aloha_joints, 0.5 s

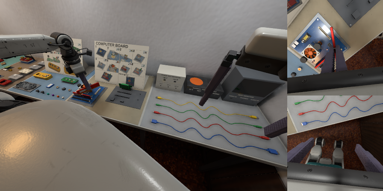R joints 122 21 -90 99 122 -97 80, 370 -46 296, 0 0 -100, 0 -100 0, 128. L joints 54 110 -64 102 -80 80 -20, 275 592 103, 0 0 -100, -23 -97 0, 5. Torso joints 353. Head 38 46. Camera 133 49 497, 54 42 -73, 61 -79 0
[0.946, 1.922, -1.118, 1.773, -1.395, 1.390, -0.346, 0.04, 2.131, 0.372, -1.565, 1.729, 2.123, -1.688, 1.392, 1.00, 0.353, 0.659, 0.811]

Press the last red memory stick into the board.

[0.982, 2.034, -1.329, 1.710, -1.355, 1.255, -1.388, 0.00, 2.131, 0.372, -1.565, 1.729, 2.122, -1.689, 1.392, 1.00, 0.353, 0.657, 0.811]
